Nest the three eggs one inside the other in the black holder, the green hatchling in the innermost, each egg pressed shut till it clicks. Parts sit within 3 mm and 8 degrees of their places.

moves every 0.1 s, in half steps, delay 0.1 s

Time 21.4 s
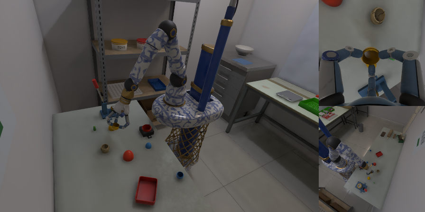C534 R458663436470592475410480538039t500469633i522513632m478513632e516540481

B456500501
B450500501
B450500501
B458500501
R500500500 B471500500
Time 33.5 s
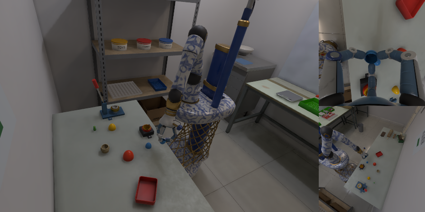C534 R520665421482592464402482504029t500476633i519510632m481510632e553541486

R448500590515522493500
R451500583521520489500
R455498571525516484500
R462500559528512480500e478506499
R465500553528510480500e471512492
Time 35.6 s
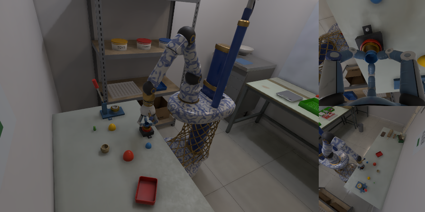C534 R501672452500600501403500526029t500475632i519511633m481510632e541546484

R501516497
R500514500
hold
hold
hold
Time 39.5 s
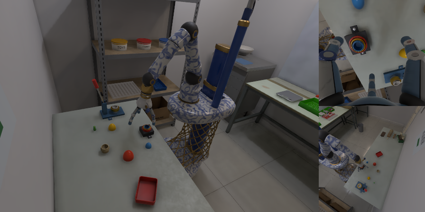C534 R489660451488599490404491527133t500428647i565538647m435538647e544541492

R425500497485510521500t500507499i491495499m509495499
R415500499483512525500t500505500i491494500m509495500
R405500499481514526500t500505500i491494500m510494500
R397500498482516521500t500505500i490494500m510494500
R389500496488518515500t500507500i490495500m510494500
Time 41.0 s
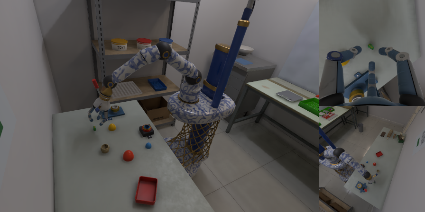C534 R427667448468594484419482556041t500468647i523513647m477513647e513567484

R500500500t500502499i495497498m506497498
Rt500505497i491494496m509495496
R499500498t500502500i499499500m501499500
R493508497t500506499i497498499m502498499
R487518494t500507499i495497498m505497498
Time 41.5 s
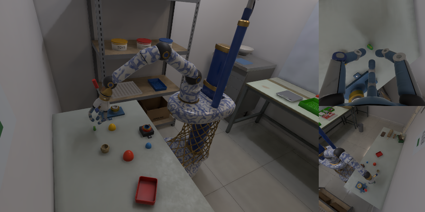C534 R427668448468593484420482557025t500476646i517509645m483509645e512568483

R486530492t500501501i503502501m497502501
R489534493
R493530497
R496524498
R499518498t500499500
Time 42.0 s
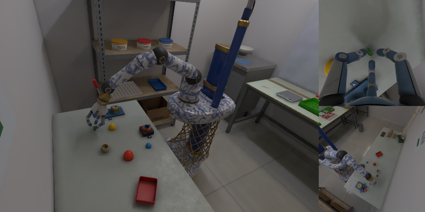C534 R424675447468593484420482557028t500478647i519511646m481511646e509574482

R502514499
hold
R500502500
R500500500
hold
Rt500503500i498499500m502499500
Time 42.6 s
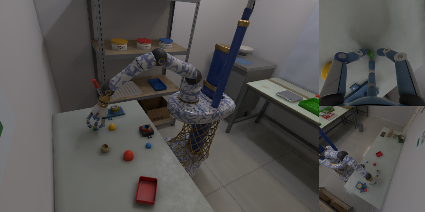C534 R424678447468593484420482557029t500477647i519511646m481511646e508575482

Rt500505500i496498500m504498500
Rt500505500
Rt500505500i496498500m504498500
Rt500505500i496498500m504498500
Rt500505500i496498500m504498500
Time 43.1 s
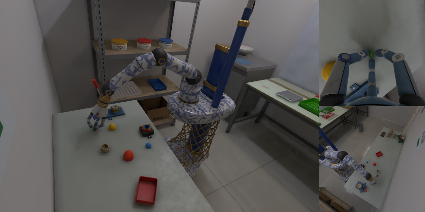C534 R424678447468593484420482557017t500484647i515509646m485509646e508575482

Rt500505500i496498500m504498500
Rt500505500i496498500m504498500
Rt500501500i500499500m500499500
Rt500503498i495497497m504497497
Rt500506496i491494495m508495495
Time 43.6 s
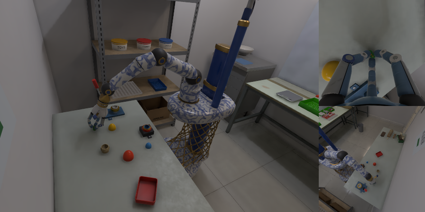C534 R424678447468593484420482557012t500488647i513507647m488507647e508575482

Ri491495495
R500498500t500504498i494497497m504499498
R500488500
R501474502
R508458502500498500500i495496497
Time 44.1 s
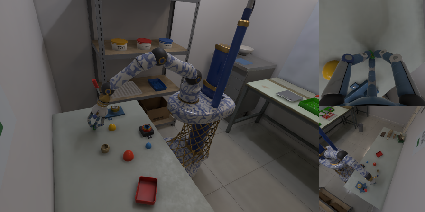C534 R424675447468593484420482557009t500489646i512507646m489506646e509574482

R520448502499496503500
R544450506497494507500
R570456510496492509500
R590466515496490509500
R599478515500488507500i493496496m505498498
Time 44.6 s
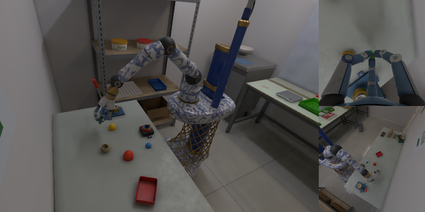C534 R438663449463590479417478552009t500489646i512507646m489506646e521556487

R604488515502486503500t500504498i492495496m506498498
R606494514504486500500t500505497i491495495m507498497
R604498515505486497500
R606500514506484494500t500505498
R603500513505486490500
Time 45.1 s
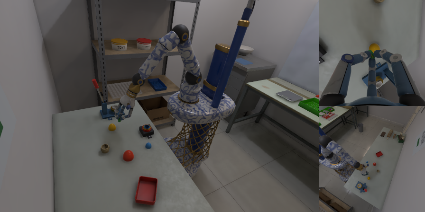C534 R467661452464591477412475540009t500489646i512507646m490507646e536543494

R603502513504486488500
R593502512503488489500
R580502511502490492500
R565504509501492494500
R549508507500496496500t500504498i493496496m505498498
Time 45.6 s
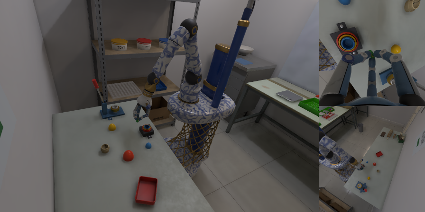C534 R491662456473593475407481530009t500489646i512507646m490507646e546538500

R534510505t500503499i494497497m504499499
R520508502501498497500m503499499
Rm504499498
hold
R500500500
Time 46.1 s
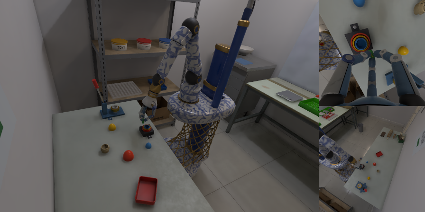C534 R496663456475594475406482529009t500489646i512507646m489507646e547537501

hold
R502500499
R510502494
R521506484
R526514481
R527520483
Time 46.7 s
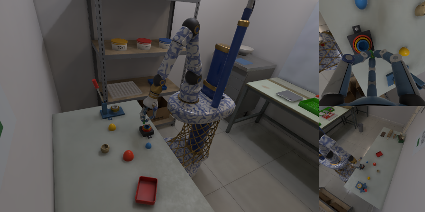C534 R498664455475594475406482529009t500489646i512507646m489507646e548537499

R519522488
R510520494
R503516498
R500512500498500501500
R500506500
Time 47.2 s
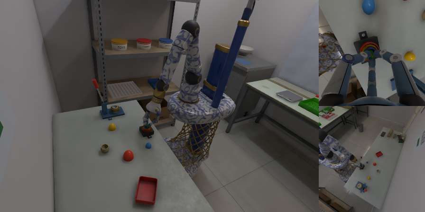C534 R502669452475594475406482529009t500489646i512507646m489507646e546539495

Ri493496496
hold
hold
Rt500502499i496498498m502499499
Rt500501500i500500501m501500500
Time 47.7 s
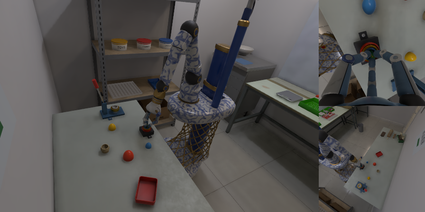C534 R502670452475593475406482529009t500489646i512507646m489507646e545540495

Rt500499500i501501500m499500500
Rt500498500i501501500m499501500
Rt500497500i502501499m498501500
Rt500497500m497502500
Rt500489500i507504500m491505500
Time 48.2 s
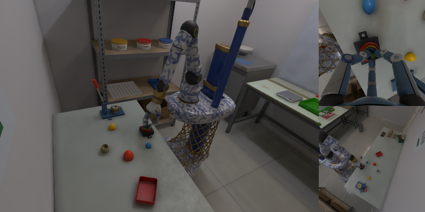C534 R502670452475593474406482529013t500487646i514508646m488507646e545539495

Rt500481499i512507500m484509500
Rt500477500i512507501m480511501
Rt500486500i507504500m488506501
Rt500498500m498501500
Rt500504500m503498500
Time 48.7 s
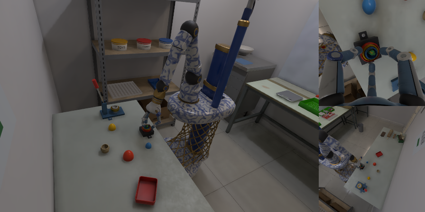C534 R502670452475593475406482529051t500464646i526515647m470517646e545540495

hold
hold
Rt500501501
hold
R500494500
R500482500
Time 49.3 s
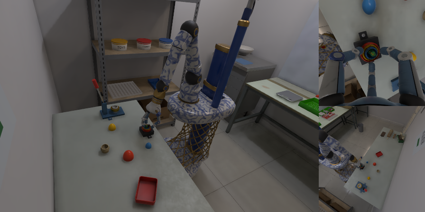C534 R502670452475593475406482529046t500469647i527515646m473515646e546539495

R501470490502498499500
R506464475
R508470452503492498500
R513482426505486497500
R514500413508482495500
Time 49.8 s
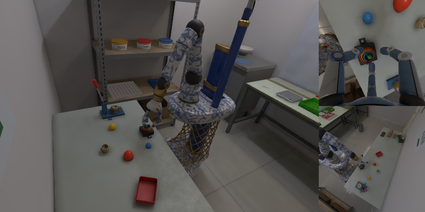C534 R504663442478594475404483523046t500469647i527515646m473515646e553538492

R514514413509480492500
R512524429509484492500
R507530448507488493500
R505528464504492495500
R503522479501494497500
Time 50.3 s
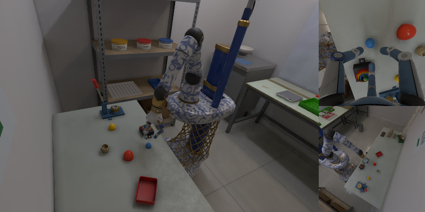C534 R507668425486597481401488509046t500469647i527515646m473515646e550545479

R503512489
R501504497500500500500
R500500500
hold
hold
R498508497503500498500
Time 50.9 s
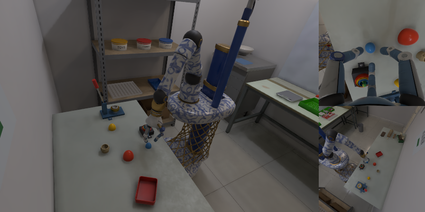C534 R507671423487597481401489507046t500469647i527515646m473515646e548547476

R494516494508500495500
R493520493514500491500
R494520494519500488500
R497520495519500488500
R498520497514500489500
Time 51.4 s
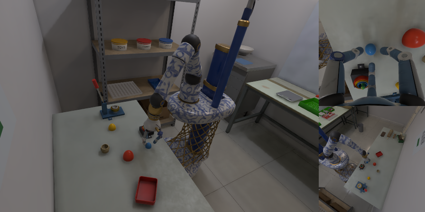C534 R506674422493599491400494507046t500469647i527515646m473515646e546552471

R499520498511500491500
R500520500508500495500
R500518500
R500516500
hold
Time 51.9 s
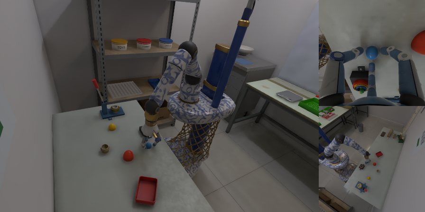C534 R506680422500600500400500506046t500469647i527515646m473515646e543559465

hold
hold
Rt500506500i497498501m503498501
hold
Rt500506500i496498500m504498500
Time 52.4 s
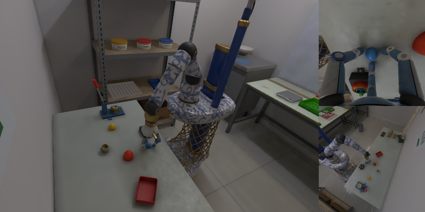C534 R506681422500600500400500506042t500472647i525515647m474515647e543559465

Rt500506500i495497500m505497500
Rt500506500i495497500m505497500
Rt500506500i495497500m505497500
Rt500501499i498499499m501499499
Rt500505498i494496497m506496497
Rt500509495i488493494m512493494
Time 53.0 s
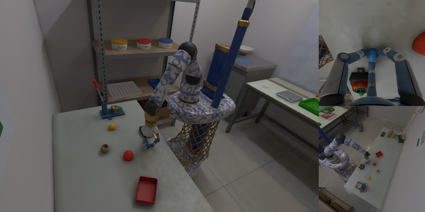C534 R506681422500600500400500506030t500479647i520512647m479512647e543559465

Rt500512495i485492493m515492493
R500494500
R500480500t500510496m513493494
R499462503497502502500
R500442507492504505500
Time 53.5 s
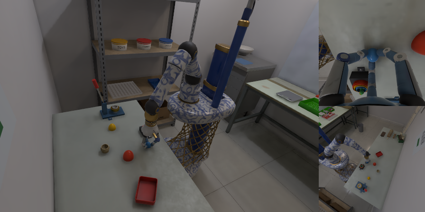C534 R506679422500600500400500506026t500481646i519511646m481511646e543558465

R499436517485506510500
R497440533478508514500
R493450552476510518500
R488462571477512517500
R486478580491512508500
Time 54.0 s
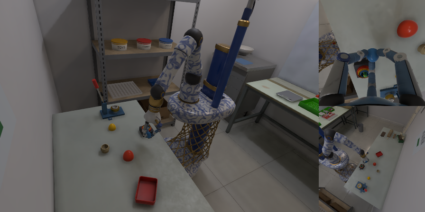C534 R504663430487598482402490515026t500481646i519511646m481511646e551542485

R483490579510512494500
R485498571523510483500
R486502563525510480500
R487504555522508482500
R487506551516506485500
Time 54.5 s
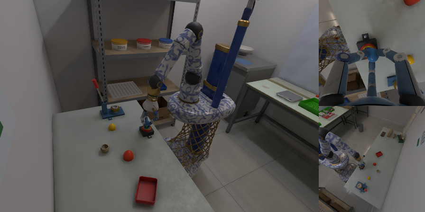C534 R501661450494600494403496524026t500481646i519511646m481511646e549540489

R491506541511504491500
R495508529
R498508515
hold
hold
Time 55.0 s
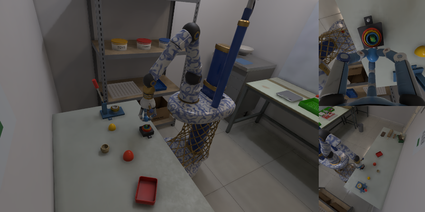C534 R499663458500600500403500526026t500481646i519511646m481511646e547541489

hold
R505504485
R508508471
R511516465
R511520469
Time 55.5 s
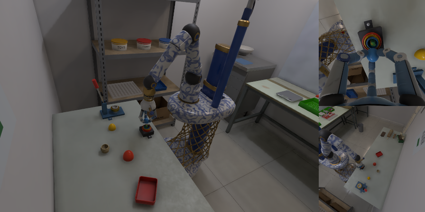C534 R500665454500600500403500526026t500481646i519511646m481511646e546542487

R507520481
R502518492
R501516497
R500512500
R500510500
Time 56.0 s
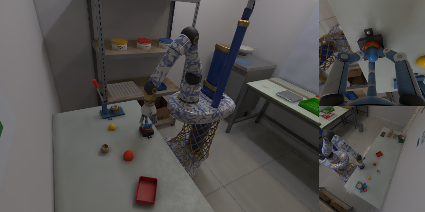C534 R502670451500600500403500526025t500482646i518511646m481510646e545545482

R500510500
R500514500
R501520502
R501522502
R499526503
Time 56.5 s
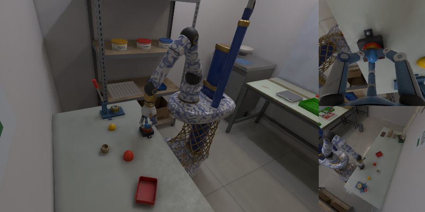C534 R502671451499600500403499526025t500482645i519511646m481511645e544546482

R498526501
hold
R501514502
R501502502
R501496502
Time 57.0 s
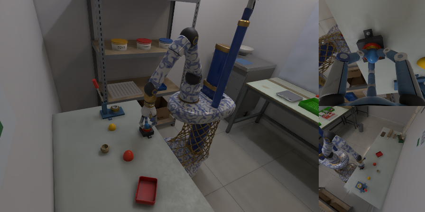C534 R502671451499600500403499526026t500481646i519511645m480511646e544546482

R501492502
R501488502
R498484501
R498484501
R500488500
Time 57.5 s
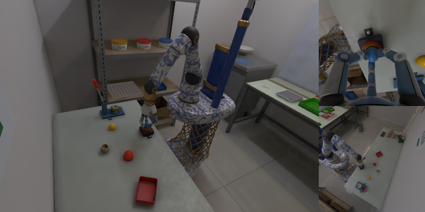C534 R502668451500600500403499526026t500482646i518511646m480511646e546544483

hold
R500498500
hold
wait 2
R502510499
R502518499m514492494
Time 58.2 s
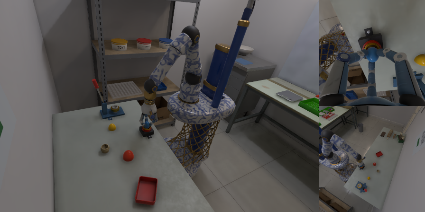C534 R502667451500600500403500526026t500482646i518511646m480511646e546544484

R500518500
R500514500
R501508502
hold
hold
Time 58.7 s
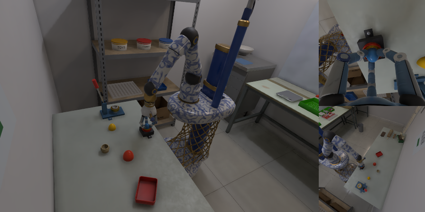C534 R502671451499600500403499526026t500481646i518511646m480510646e544545482

R500504500t500507497i490494495m510494495
Rt500502499i496498499m504498499
Rt500499500i501500500m500501500
Rt500499500i501501500m499501500
Rt500499500i501501500m499501500
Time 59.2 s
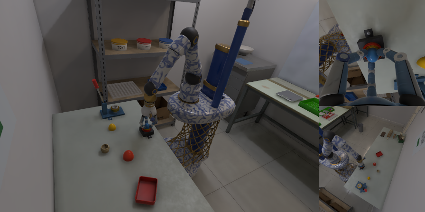C534 R502671451499600500403499526028t500480646i519511646m479511647e544545482

Rt500498500i502501500m498501500
Rt500493500i505503500m496503500
Rt500486500i511507500m490506500
Rt500486500i511507500m490507500
Ri507504500m493504500
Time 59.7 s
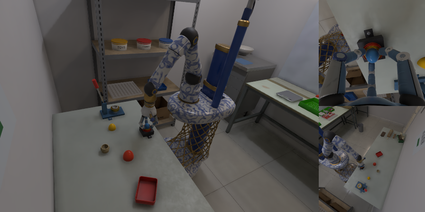C534 R502671451500600500403500526042t500472646i525515646m474514647e544546482

hold
hold
R500496500
R500488500
R498476501
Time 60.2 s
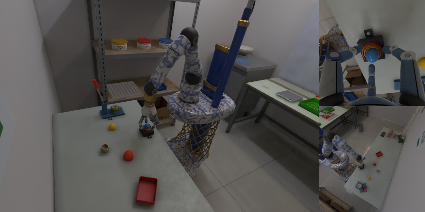C534 R502671451500600500403500526059t500463646i532519646m467518647e544546482

R485468502498502501500
R466466502496504505500
R451472505489506512500
R442482506484508520500
R440488507480508524500
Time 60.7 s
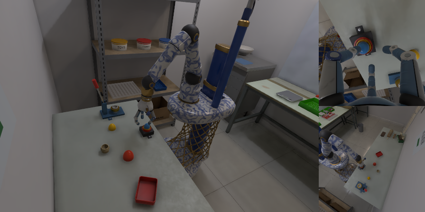C534 R494663451493600494405495530059t500463646i532519646m467518647e545543486

R439494505478510526500
R433498507478512526500
R426500506483514522500
R413502508494516509500
R404506506504518495500
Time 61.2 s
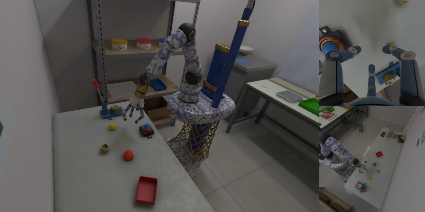C534 R475662452472594481411482541059t500463646i532519646m467518647e541542491

R406512505507516489500
R419516503507512489500
R437518504503510493500
R454522503501506497500
R471518502
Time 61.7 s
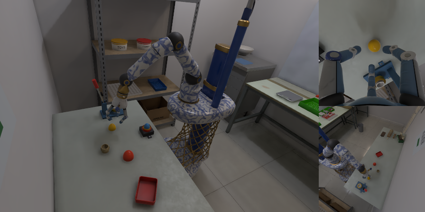C534 R453666454479597488415488552059t500463646i532519646m467518647e528553484

R484512501498502501500
R493504500
hold
R500500500
hold
R500502500
R495508496502500496500
